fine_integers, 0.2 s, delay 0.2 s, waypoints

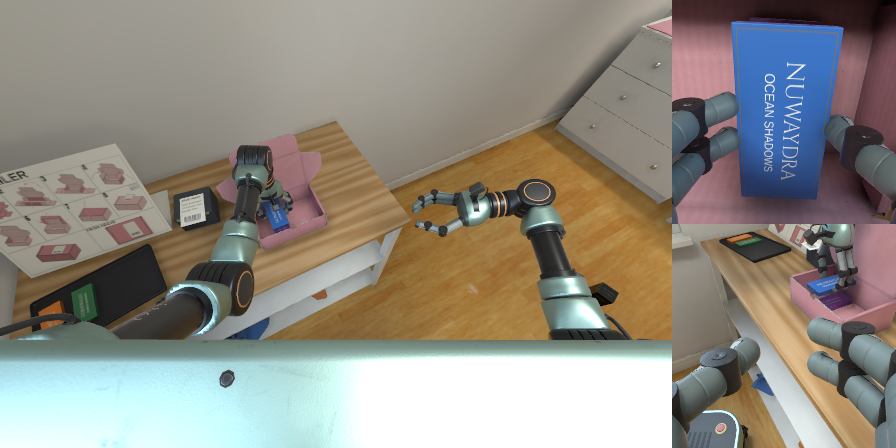R 450 -208 245, 0 96 -29, 100 0 0, 28, tips 0 -23 145, 12 22 146, -12 22 147. L 569 197 78, 0 1 -100, -44 90 1, 50, tips 0 33 145, 12 -34 147, -12 -34 147. Base. Head 0 60. Camera 121 -2 769, 50 0 -86, 0 -100 0
45029,-20753,24457,-14211,-14187,-10596,2783,0,-2310,14539,1151,2184,14641,-1152,2182,14686,56888,19750,7762,7020,-30607,-100,4961,0,3277,14545,1151,-3400,14658,-1152,-3388,14669,0,0,0,7,10416

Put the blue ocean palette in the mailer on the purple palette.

45013,-20697,24481,-14271,-14271,-10551,2786,0,-2280,14520,1151,2193,14635,-1151,2113,14694,57298,19085,3180,7037,-30656,-26,3576,0,2777,14445,1152,-3000,14558,-1151,-2989,14569,79,-26,-1,15,10417
